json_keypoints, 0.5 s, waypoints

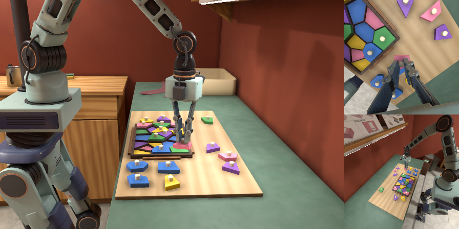R 476 -153 114, 1 0 -100, 89 -45 1, 14. Base. Camera 386 -1007 477, 6 94 -32, 100 -6 2
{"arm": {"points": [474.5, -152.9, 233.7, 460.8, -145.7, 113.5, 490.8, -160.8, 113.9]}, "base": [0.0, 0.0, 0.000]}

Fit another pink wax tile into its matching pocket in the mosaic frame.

{"arm": {"points": [389.7, -68.5, 223.7, 378.5, -60.2, 103.7, 402.7, -76.1, 103.8]}}
